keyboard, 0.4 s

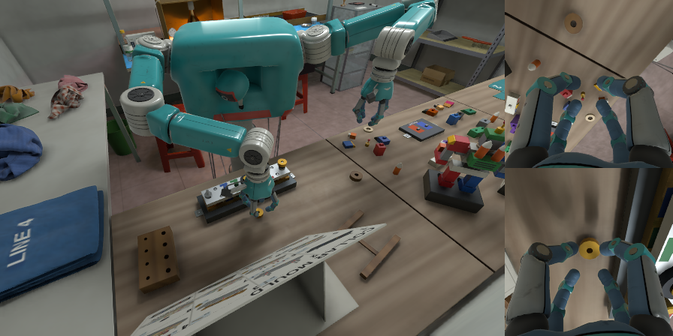R 1 532 411, 1 100 1, 31 -1 95, 38, tips 0 -26 123, 26 0 123, 0 26 123, -26 0 123. L 344 391 632, 0 100 1, -98 0 -19, 31, tips 0 22 123, 22 0 123, 0 -22 123, -22 0 123. Base. Camera 576, -2 68 73, 100 3 0

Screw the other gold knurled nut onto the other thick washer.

R> a2 f21 w1 k1 x1
